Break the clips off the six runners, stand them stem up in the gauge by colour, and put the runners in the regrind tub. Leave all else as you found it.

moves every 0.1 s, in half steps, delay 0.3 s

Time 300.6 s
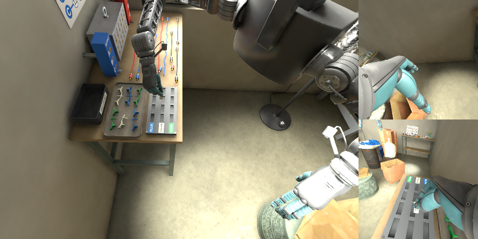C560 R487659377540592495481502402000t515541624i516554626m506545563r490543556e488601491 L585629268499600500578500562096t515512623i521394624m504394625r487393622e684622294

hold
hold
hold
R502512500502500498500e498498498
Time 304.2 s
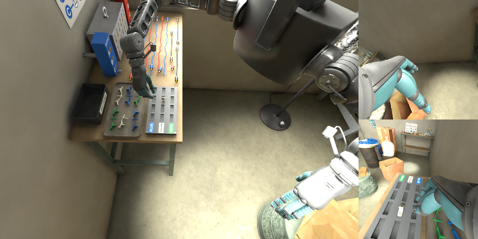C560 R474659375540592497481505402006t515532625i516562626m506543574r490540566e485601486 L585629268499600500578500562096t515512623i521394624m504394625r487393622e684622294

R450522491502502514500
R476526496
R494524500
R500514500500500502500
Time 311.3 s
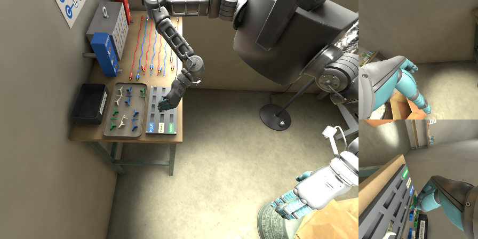C560 R489659358426567499493491401000t515541625i516554626m507544568r490542560e479605459 L585629268499600500578500562096t515512623i521394624m504394625r487393622e684622294

R520512490
R506512496
R502506498
hold
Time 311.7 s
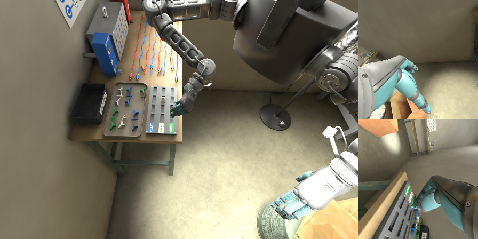C560 R501659352428569495498491400000t515541625i516555626m506544568r490542560e479606447 L585629268499600500578500562096t515512623i521394624m504394625r487393622e684622294

hold
hold
R500502500500500504500
R500506500502500510500
R502508500502500518500
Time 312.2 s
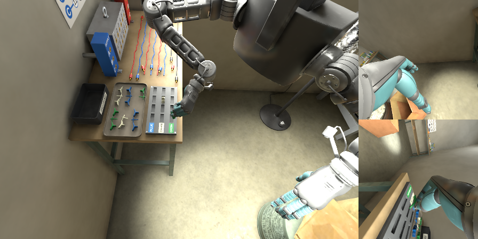C560 R501660351428569495498491400000t515541625i516555626m506544568r490542560e479607446 L585629268499600500578500562096t515512623i521394624m504394625r487393622e684622294

R502510500502498520500
R504510500502498522500
R502510500502500522500
R502510498502500522500
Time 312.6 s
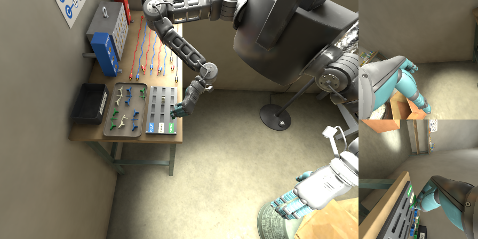C560 R501661352422562495499491400000t515541625i516555626m506544568r490542560e480608444 L585629268499600500578500562096t515512623i521394624m504394625r487393622e684622294

R500510498504500522500
R500510500504500522500
R502510500502498522500
R502510500502498522500e508502470
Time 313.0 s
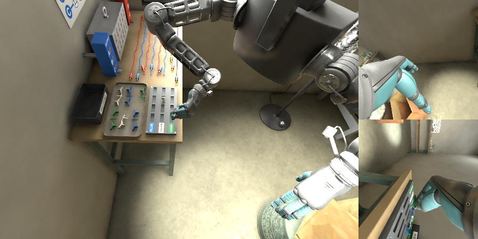C560 R501662351414550496501493400000t515541625i516555626m506544568r490542560e481610439 L585629268499600500578500562096t515512623i521394624m504394625r487393622e684622294

R500510500502500520500
R498514500502500514500
R496518500502500508500
R496518500
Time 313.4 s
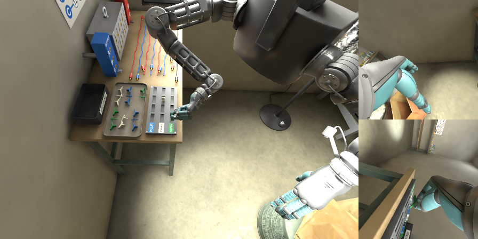C560 R501664351406534496503495400000t515541625i516555626m507544568r490542560e482612432 L585629268499600500578500562096t515512623i521394624m504394625r487393622e684622294

R496512500
R494506500
R494504500500500502500
R498506500500500510500
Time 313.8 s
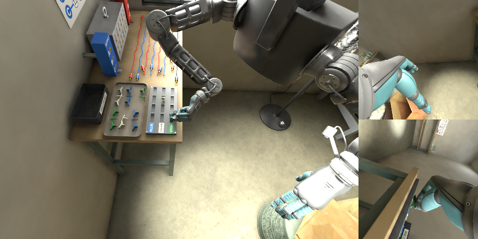C560 R501667351405531496503496400000t515541625i516555626m506544568r490542560e483613431 L585629268499600500578500562096t515512623i521394624m504394625r487393622e684622294

R502512500500500518500
R502510500500500514500
R500504500500500506500t503506498
Rt503508497i501494498m500500499r500500499
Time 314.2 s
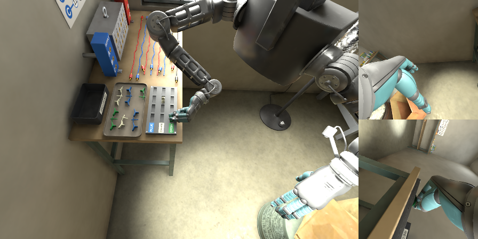C560 R500668351404527496503496400000t515541625i516555625m507544568r490542560e483614430 L585629268499600500578500562096t515512623i521394624m504394625r487393622e684622294

Ri501492498m500500498r500500498
R500500500t503509497i501491497m500500497r500501497
hold
Rm500501498r500501498
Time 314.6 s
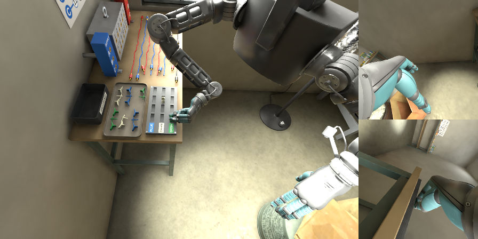C560 R500668351403522496503496400000t515541624i516555625m507544567r490542560e484615428 L585629268499600500578500562096t515512623i521394624m504394625r487393622e684622294

Ri501492497m500501498
Rt502508498i501494498
Rt501503499i500497499m500499500
Rt500499500i500501500m500499501r500500501
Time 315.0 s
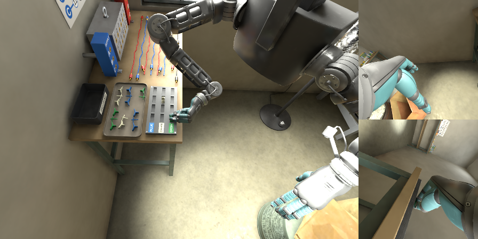C560 R500668351403522496503496400000t515541624i516554626m507545564r490543557e484615428 L585629268499600500578500562096t515512623i521394624m504394625r487393622e684622294

Rt500497500i500503500
Rt500495500i499504500
Rt500491500i499507500m500500502r500498503
Rt500493500r500499505
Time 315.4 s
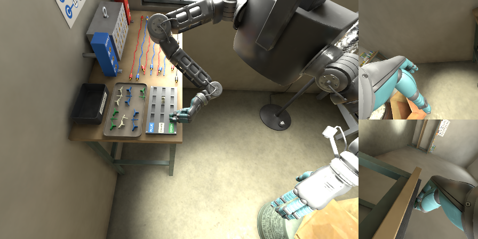C560 R500668351403522496503496400000t515540625i516555626m507544564r490543557e484615428 L585629268499600500578500562096t515512623i521394624m504394625r487393622e684622294

Rt500496500i499503500m500499507r500499505
Ri500501500m500500505r500499505
R500486500r500499504
R498472500m500500502
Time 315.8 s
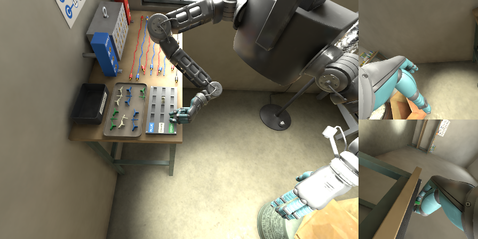C560 R500668351403522496503496400006t515532625i515562626m507544566r490542561e484615428 L585629268499600500578500562096t515512623i521394624m504394625r487393622e684622294

R482460504500500494500m499500502
R462456508498500486500
R434466511498502476500m500500502e475454578
R416482513498502468500m500500502e479456594
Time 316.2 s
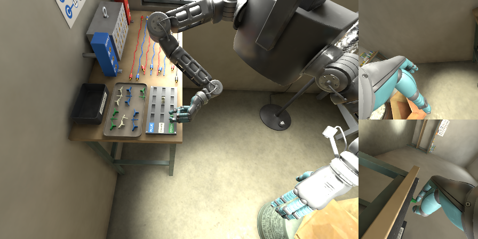C560 R500665351403523496503496400006t515531625i515562626m507544572r490541566e484614429 L585629268499600500578500562096t515512623i521394624m504394625r487393622e684622294

R408492513496502464500e485460602
R408494515496500462500
R408494515496500464500
R408496515498500464500
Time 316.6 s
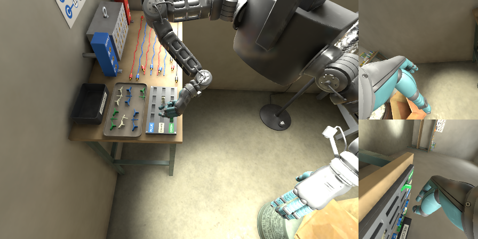C560 R484660354410543497501494400006t515532625i516562626m506544574r490541566e479604448 L585629268499600500578500562096t515512623i521394624m504394625r487393622e684622294

R418502513496500468500
R432510509496502472500
R458520505498500484500
R482524502500500494500
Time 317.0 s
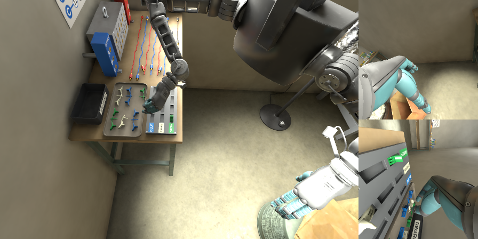C560 R466660357423564496499492400006t515532625i516562626m506544574r490541566e479599465 L585629268499600500578500562096t515512623i521394624m504394625r487393622e684622294

R498522502500500498500e500504494
R502512500
hold
hold
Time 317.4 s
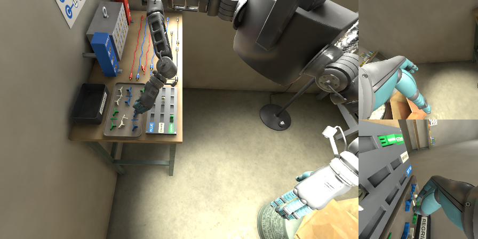C560 R461665358428569496498492400006t515532625i516562626m506544574r490541566e480600468 L585629268499600500578500562096t515512623i521394624m504394625r487393622e684622294

hold
R502512500
R502524498
R502530498
R500524498
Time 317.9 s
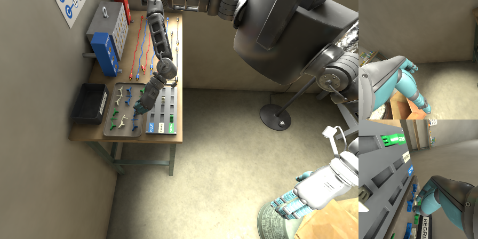C560 R461665358428569496498492400006t515532625i516562626m506544574r490541566e480600467 L585629268499600500578500562096t515512623i521394624m504394625r487393622e684622294

R500516500
hold
hold
Rt502505500i501495500
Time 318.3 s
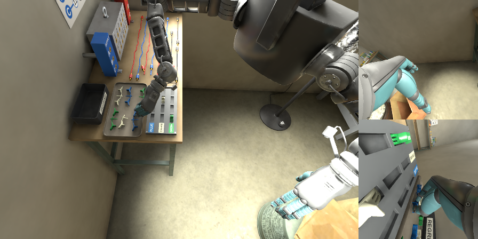C560 R461670358428569496498492400006t515532625i516562626m506544574r490541566e480602466 L585629268499600500578500562096t515512623i521394624m504394625r487393622e684622294

hold
Rt502506500i500494500
Rt502506500i500494500
Ri500494500
Rt502506500i501495500
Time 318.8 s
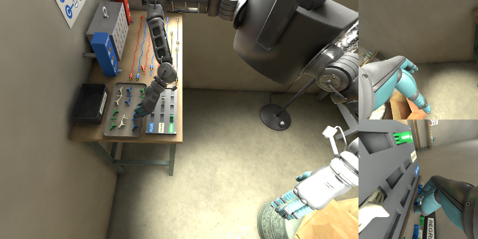C560 R461671358428569496498492400002t513534625i516559626m506544574r490541566e480603466 L585629268499600500578500562096t515512623i521394624m504394625r487393622e684622294

Rt502503499i501496499
Rt502508497i501492497m500500498r500500499
Rt503511496i502491496m500500497r500500497
Rt503509497i501496498m500500497
